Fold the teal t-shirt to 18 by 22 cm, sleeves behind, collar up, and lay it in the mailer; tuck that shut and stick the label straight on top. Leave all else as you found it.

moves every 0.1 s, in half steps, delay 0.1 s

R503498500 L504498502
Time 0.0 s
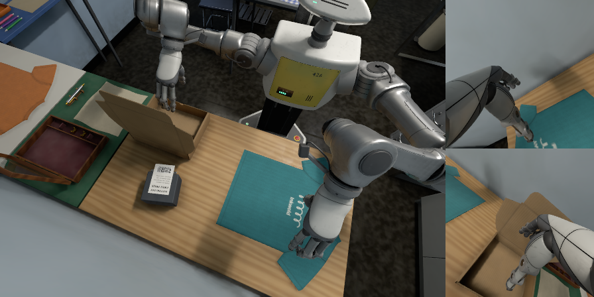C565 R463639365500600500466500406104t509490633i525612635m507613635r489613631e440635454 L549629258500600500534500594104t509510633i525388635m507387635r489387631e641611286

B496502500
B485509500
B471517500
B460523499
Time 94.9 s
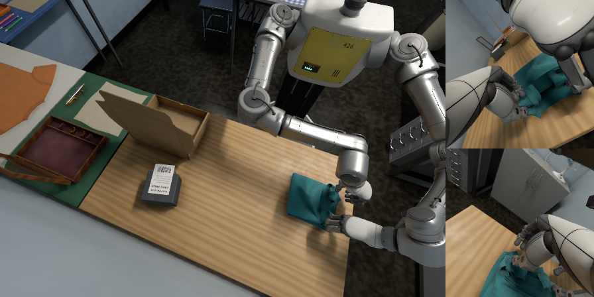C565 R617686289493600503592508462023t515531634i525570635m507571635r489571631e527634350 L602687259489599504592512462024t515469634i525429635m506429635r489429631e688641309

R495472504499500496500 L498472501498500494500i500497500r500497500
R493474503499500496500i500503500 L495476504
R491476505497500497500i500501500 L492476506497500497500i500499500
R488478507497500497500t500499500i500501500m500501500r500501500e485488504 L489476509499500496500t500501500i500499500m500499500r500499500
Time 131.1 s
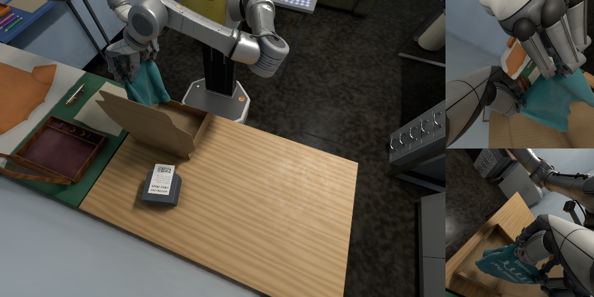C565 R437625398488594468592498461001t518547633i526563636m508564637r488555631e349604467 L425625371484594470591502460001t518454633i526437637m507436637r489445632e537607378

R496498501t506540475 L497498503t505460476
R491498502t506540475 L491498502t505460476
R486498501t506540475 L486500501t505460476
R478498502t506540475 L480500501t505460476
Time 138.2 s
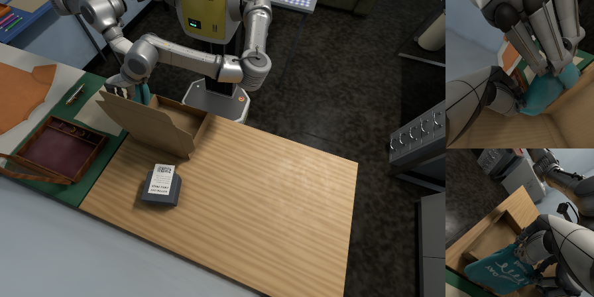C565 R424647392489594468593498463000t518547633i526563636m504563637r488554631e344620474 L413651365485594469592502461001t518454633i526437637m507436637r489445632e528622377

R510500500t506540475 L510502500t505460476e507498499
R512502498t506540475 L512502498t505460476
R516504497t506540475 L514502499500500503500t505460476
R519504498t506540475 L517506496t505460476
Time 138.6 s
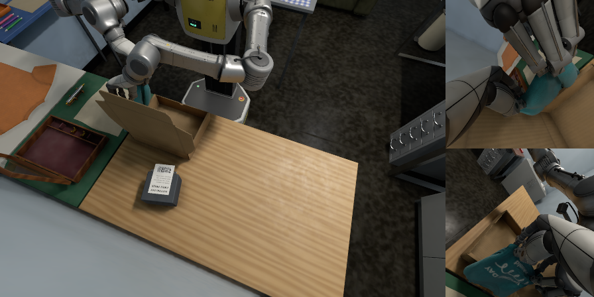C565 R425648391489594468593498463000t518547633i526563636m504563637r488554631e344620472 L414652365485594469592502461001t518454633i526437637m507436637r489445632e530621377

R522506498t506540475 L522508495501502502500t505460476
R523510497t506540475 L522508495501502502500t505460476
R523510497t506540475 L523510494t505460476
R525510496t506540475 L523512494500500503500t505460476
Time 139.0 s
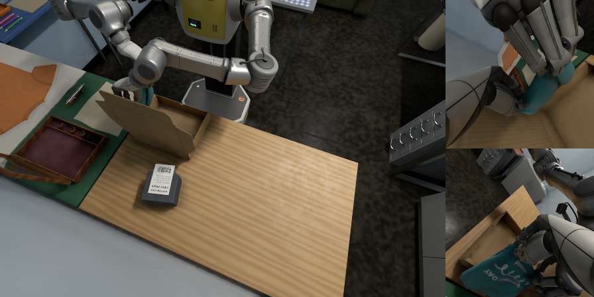C565 R429650390489594468593498463000t518547633i526563636m504563637r488554631e346621469 L418654363483594470592504461001t518454633i526437637m507436637r489445632e534623377

R525512496t506540475 L523514497501502504500t505460476
R522514495t506540475 L522514495t505460476
R520514497t506540475e507510484 L521514494501500502500t505460476
R520512497t506540475e507506484 L521514494501500502500t505460476
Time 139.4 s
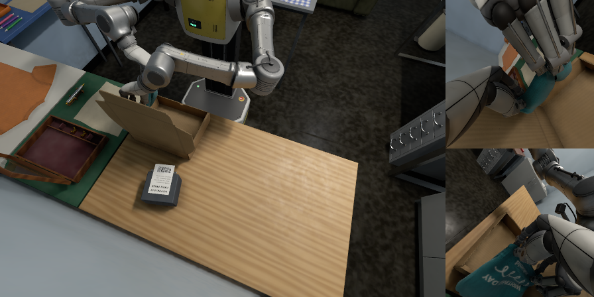C565 R434653389489594468593498463000t518547633i526563636m504563637r488554631e348624465 L423657362481594471591506460001t518454633i526437637m507436637r489445632e539626376

R520514497t506540475 L522516495501502502500t505460476
R519516495498502501500t506540475 L519518495500502503500t505460476
R517516496t506540475 L517518496t505460476
R517518496t506540475 L517520496501500502500t505460476
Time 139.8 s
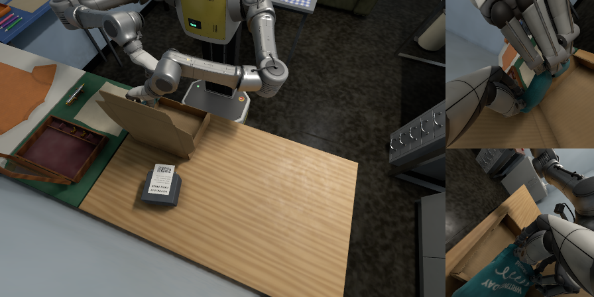C565 R438657387488594468593499462000t518547633i526563636m504563637r488554631e350626462 L427661361479593471591508459001t518454633i526437637m507436637r489445632e544629377

R516518497t506540475 L516518495501500502500t505460476
R516518497t506540475 L518520493500502503500t505460476
R517520496t506540475 L516520495500502503500t505460476
R516520495t506540475 L517520496t505461476
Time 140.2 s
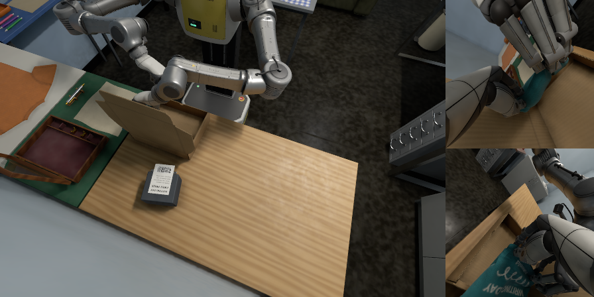C565 R442662386488594468593499462000t518547633i526563636m504563637r488554631e352630458 L431666359477593472590510458001t518454633i526437637m507436637r489445632e549634377

R516518495t506540475 L517520496501500502500t505461476
R517518496t506540475 L516518495t505460476
R517518496t506540475 L516516495501502502500t505460476
R517518496t506540475 L516516495500502503500t505461476
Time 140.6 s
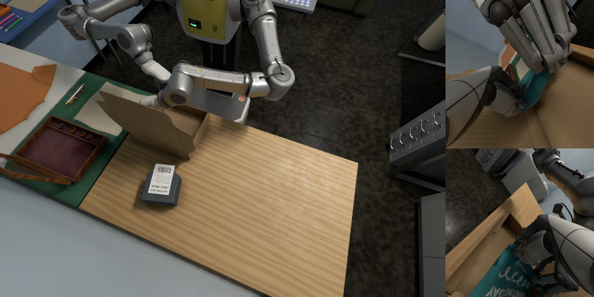C565 R445666385488594468592499462000t518547633i526563636m504563637r488554631e354633456 L434670358476593473590511458001t518454633i526437637m507436637r489445632e552636378

R517516496500502500500t506540475 L517516496501502504500t505461476
R519514495t506540475 L519516495t505461476
R519514495500502500500t506540475 L518514493501504502500t505461476
R519516495500502503500t506540475 L518514493501504502500t505461476
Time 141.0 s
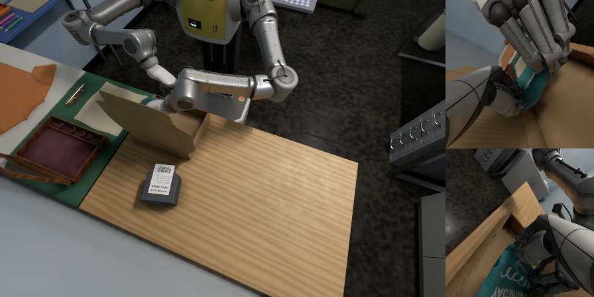C565 R448670383488594468592499461000t518547633i526563636m504563637r488554631e357636453 L437674356474593474589513457001t518454633i526437637m507436637r489445632e555639379

R519516495500504503500t506540475 L516514495501502502500t505461476
R519514495t506540475 L516512495500502503500t505461476
R519516495500502500500t506540475 L517512496501504504500t505461476
R518514493500502500500t506540475 L517512496t505461476
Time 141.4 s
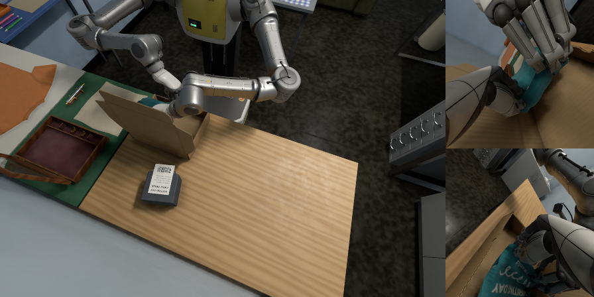C565 R453674381486594469591500459000t518547633i526563636m504563637r488554631e361640449 L441677355471592476588516455001t518454633i526437637m507436637r489445632e560642380

R516512495501502502500t506540475 L516512495501502502500t505461476
R515510496t506540475 L512510496501504502500t505461476
R513508497498502501500t506540475 L510508497t505461476
R512506498t506540475 L509504498t505461476e503498500
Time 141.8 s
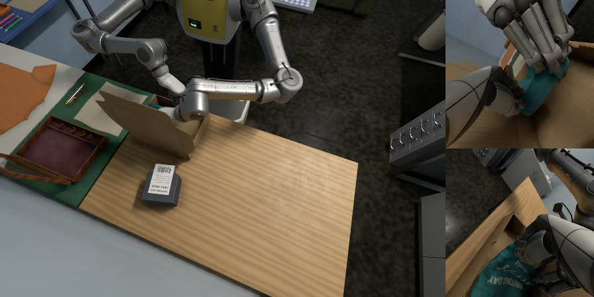C565 R456677380485594469591501458000t518547633i526563636m504562637r488554631e365642446 L444680353469592477587517453001t518454633i526437637m507436637r489445632e562644381

R507504499t506540475 L507502499t505461476
R504502499t506540475 L504500499501502502500t505461476
R503502500t506540475 Lt505461476
Rt506540475 L501498502500500500500t505461476
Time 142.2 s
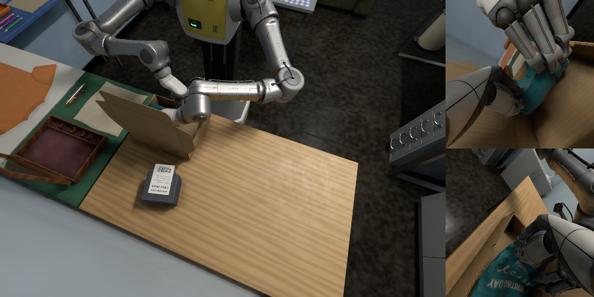C565 R457678379484594469591501458000t518547633i526563636m504562637r488554631e366643445 L445681353468592478586518453001t518454633i526437637m507436637r489445632e563643381

Rt506540475 L500498503t505461476
Rt506540475 Lt505461476
Rt506540475 Lt505461476
Rt506540475 Lt505461476
R500498503t506540475 Lt505461476
R498498504t506540475 L497498503t505461476
Rt506540475 Lt505461476
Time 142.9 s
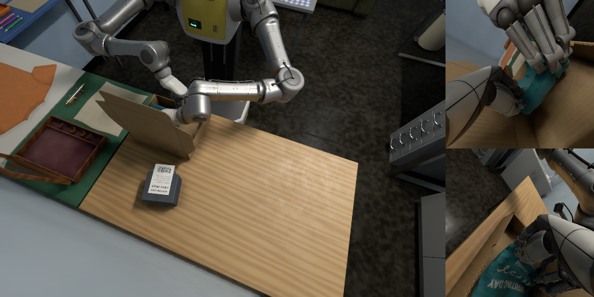C565 R457678379484594469591501458000t518547633i526563636m504562637r488554631e366643445 L445681353469592478586518453001t518454633i526437637m507436637r489445632e563643381

Rt506540475 Lt505461476
R500498503500502500500t506540475 Lt505461476
Rt506540475 Lt505461476
R501498502t506540475 Lt505461476
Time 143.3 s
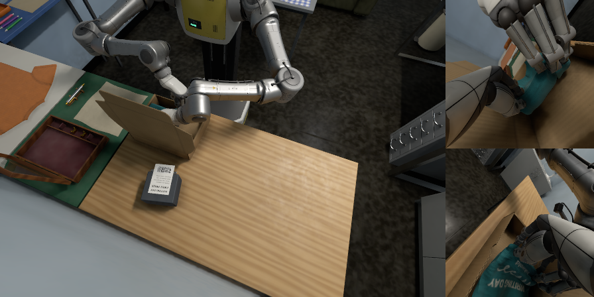C565 R457678379484594469590501457000t518547633i526563636m504562637r488554631e365643445 L445681353469592478586518453001t518454633i526437637m507436637r489445632e562643381

Rt506540475 L501500502t505461476
R503500500t506540475 L503500500t505461476
R504502499t506540475 L504500499t505461476
R507502499t506540475 L506502501500502503500t505461476
R507504499500502500500t506540475 L507504499t505461476
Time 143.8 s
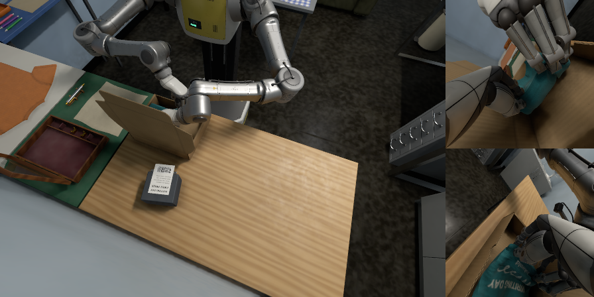C565 R457678379484594470590501457000t518547633i526563636m504562637r488554631e366643445 L445681353469592478586518453001t518454633i526437637m507436637r489445632e563643381

R509504498t506540475 L507504499501502502500t505461476
R509504498t506540475 L506504498501502502500t505461476
R509504498500502500500t506540475 L506504498t505461476
R509506498t506540475 L509504498500504500500t505461476
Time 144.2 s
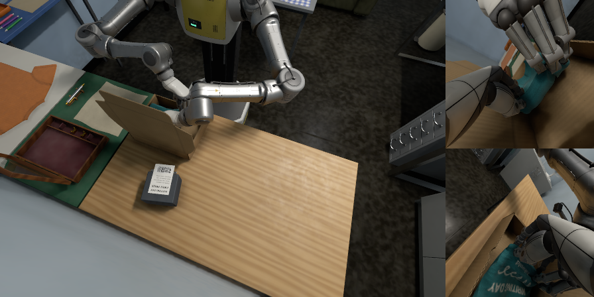C565 R459680378484594470590501456000t518547633i526563636m504562637r488554631e368645443 L447682352466592479585520451001t518454633i526437637m507436637r489445632e564645382

R509506498500502500500t506540475 L509504498t505461476
R509506498t506540475 L507504499501502502500t505461476
R509504498t506540475 L506502498t505461476
R509504498499502498500t506540475 L507502497500502503500t505461476
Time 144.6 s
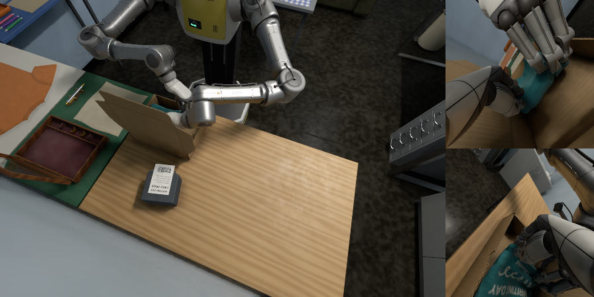C565 R461681377483594470589502455000t518547633i526563636m504562637r488554631e370646442 L448683351466592480584520450001t518454633i526437637m507436637r489445632e565646382

R509504498t506540475 L507504499t505461476
R507506499500502500500t506540475 L507504499501502502500t505461476
R507504499t506540475 L507504499501504502500t505461476
R507504497498502501500t506540475 L506504498t505461476
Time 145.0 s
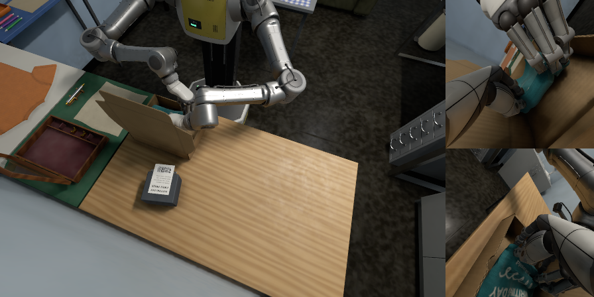C565 R463683376483594471589501454000t518547633i526563636m504562637r488554631e371647441 L450684350464591481583522449001t518454633i526437637m507436637r489445632e566647382

R507504497t506540475 L506502498500502500500t505461476
R509504498500502500500t506540475 L506502498500502500500t505461476
R509504498t506540475 L507504499501502502500t505461476
R509506498500502500500t506540475 L507504499501502502500t505461476
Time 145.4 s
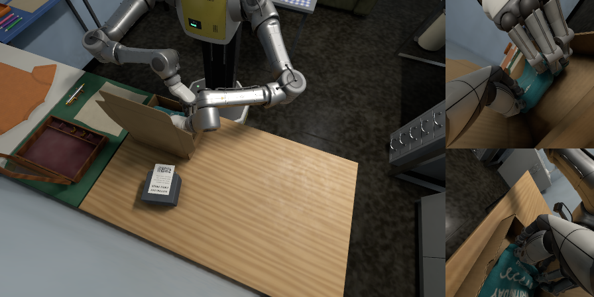C565 R465684375483594471588502453000t518547633i526563636m504562637r488554631e373648440 L451686349463591482582523448001t518454633i526437637m507436637r489445632e566648383

R509506498t506540475 L509504498t505461476
R509504498500502500500t506540475 L506504498500502500500t505461476
R507504499t506540475 L506504498t505461476
R507504499500502500500t506540475 L506504498500502503500t505461476
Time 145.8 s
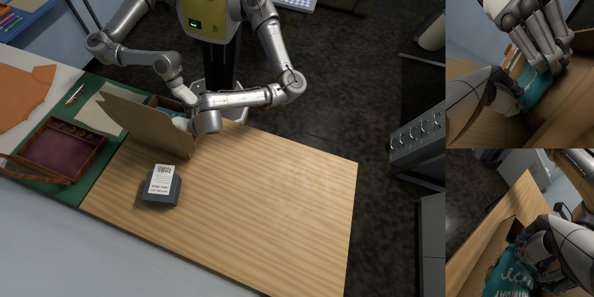C565 R467686374482594471588502452000t518547633i526563636m504562637r488554631e376649439 L453687349462591483581524447001t518454633i526437637m507436637r489445632e567649383

R509506498t506540475 L507502499t505461476
R509506498498502501500t506540475 L507502499500502500500t505461476
R509504498t506540475i494471486 L507502499500504500500t505461476
R506504498500502500500t506540475 L506504498t505461476
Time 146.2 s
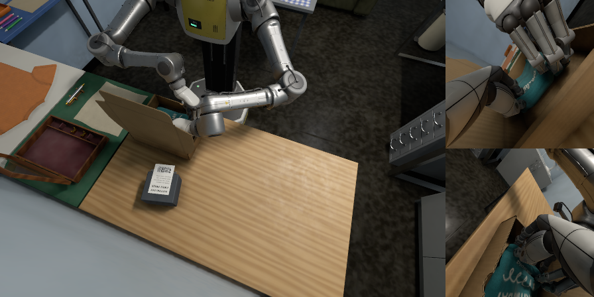C565 R468687373481594471587502451000t518547633i526563636m504562637r488554631e378650438 L454688348461591483580525446001t518454633i526436637m507436637r489445632e568650384

R506504498500502500500t506540475 L506504498501502502500t505461476
R509506498500502500500t506540475r500499500 L507504499t505461476
R509504498t506540475 L507504499t505461476
R507504499t506540475 L506502498500502500500t505461476
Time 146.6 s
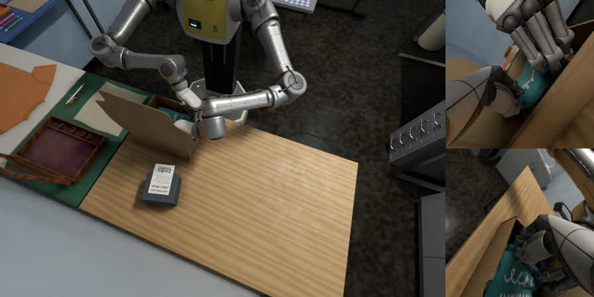C565 R470689372481594472586503450000t518547633i527563636m504562637r488554631e380651437 L456689347460590485579526445001t518454633i526436637m507436637r489445632e568651384

R504502499t506540475 L503500500t505461476
R503502500500502500500t506540475 L501500502t505461476
Rt506540475 Lt505461476
Rt506540475 L501498502t505461476
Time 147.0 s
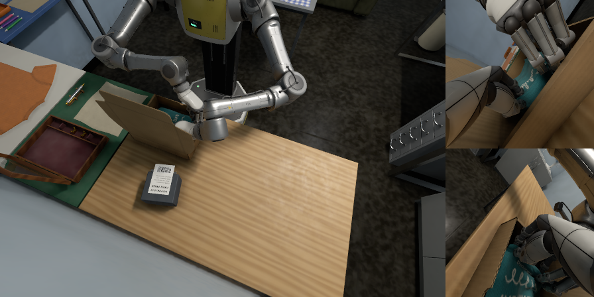C565 R471690372480594472586503449000t518546633i527563636m504562637r488553631e381652436 L457690347460590485579526444001t518454633i526436637m507436637r489445632e569652384

Rt506540475 Lt505461476
Rt506540475 Lt505461476
Rt506540475 Lt505461476
Rt506540475 Lt505461476
Rt506540475 Lt505461476
Rt506540475 Lt505461476
Rt506540475 Lt505461476
Rt506540475 Lt505461476
Rt506540475 Lt505461476
Rt506540475 Lt505461476
Rt506540475 Lt505461476
Rt506540475 Lt505461476
Rt506540475 Lt505461476
Rt505539476m502482491 Lt505462477
Rt503529485i495478490m502487493r500502500 Lt503472486i495525489m499515493r500499499
